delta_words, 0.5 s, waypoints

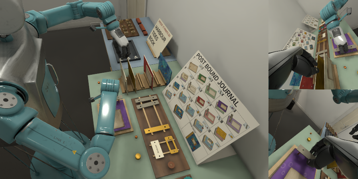R -118 716 579, 4 100 2, -22 -1 98, 20, tips 15 29 124, 21 63 126, 4 64 125. L -61 574 741, 0 100 0, -75 0 66, 6, tips 15 -36 125, 21 -57 125, 4 -57 125. Base. Camera 781, 0 74 67, 100 -1 0

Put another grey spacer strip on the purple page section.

R right 1 down 6 away 1 tipleft 3 close 15t501511497i499493498m500497499 L open 1t500500500i500500500m500500500 B500500500
